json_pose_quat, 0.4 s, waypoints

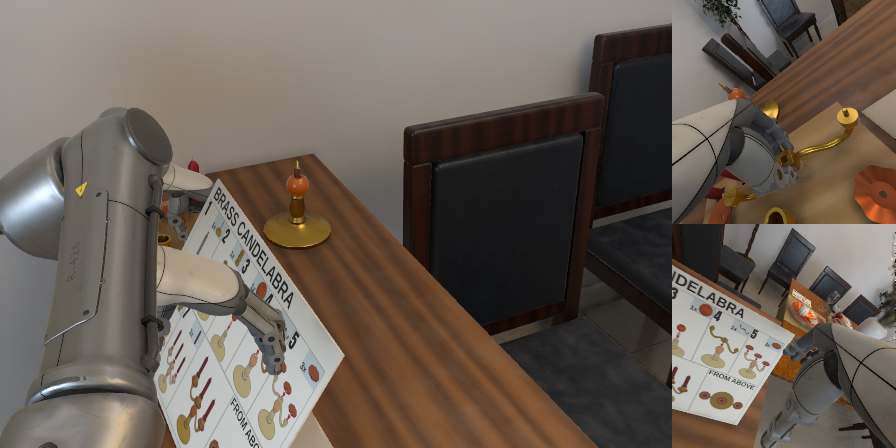R 511 -136 289, 1 0 -100, 100 0 1, 104, tips 9 -10 133, 25 112 135, 7 113 135, -11 113 131. L 543 411 78, 0 0 -100, -98 -19 0, 18, tips 16 -34 134, 25 -68 135, 7 -68 135, -11 -45 63. Base. Camera 481 -720 806, 22 82 -53, 97 -25 2
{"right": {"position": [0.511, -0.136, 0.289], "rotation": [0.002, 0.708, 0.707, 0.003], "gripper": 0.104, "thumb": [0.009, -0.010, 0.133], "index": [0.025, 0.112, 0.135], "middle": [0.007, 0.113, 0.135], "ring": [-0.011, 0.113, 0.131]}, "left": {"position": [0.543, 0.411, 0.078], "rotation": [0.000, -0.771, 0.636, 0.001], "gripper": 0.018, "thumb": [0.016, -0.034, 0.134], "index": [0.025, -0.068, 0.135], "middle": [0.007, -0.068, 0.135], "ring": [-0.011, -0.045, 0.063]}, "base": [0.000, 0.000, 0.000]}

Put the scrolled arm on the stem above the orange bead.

{"right": {"position": [0.511, -0.137, 0.289]}, "left": {"position": [0.552, 0.422, 0.157], "rotation": [0.001, -0.774, 0.633, 0.000], "gripper": 0.003, "thumb": [0.018, -0.059, 0.124], "index": [0.023, -0.055, 0.131], "middle": [0.006, -0.055, 0.130], "ring": [-0.011, -0.046, 0.060]}}
